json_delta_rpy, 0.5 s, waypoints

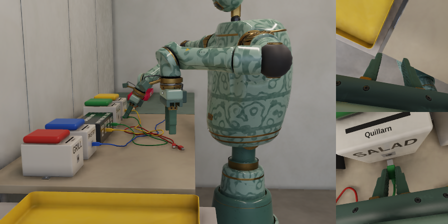R 439 -523 55, 48 -13 -87, -28 -96 -1, 15. L 394 378 184, 1 0 -100, -1 -100 0, 42. Base. Camera 631 1486 443, -20 -96 -18, -98 20 0

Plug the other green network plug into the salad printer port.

{"right": {"position": {"x": 16.2, "y": -5.6, "z": 0.3}, "rotation": {"roll": -0.1, "pitch": -0.5, "yaw": 0.0}, "grip": 0.00}, "left": {"position": {"x": -0.3, "y": -0.2, "z": 0.2}}}
